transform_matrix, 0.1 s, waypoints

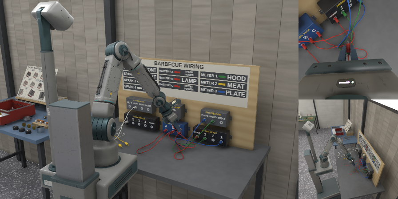R 518 -215 144, 38 -35 -85, -68 -73 0, 12. Camera -1039 -737 773, 88 40 -27, 41 -91 -2
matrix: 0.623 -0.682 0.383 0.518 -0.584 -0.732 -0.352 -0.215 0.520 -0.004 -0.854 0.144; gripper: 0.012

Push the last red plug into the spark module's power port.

matrix: 0.715 -0.544 0.439 0.533 -0.466 -0.839 -0.281 -0.123 0.522 -0.003 -0.853 0.142; gripper: 0.000
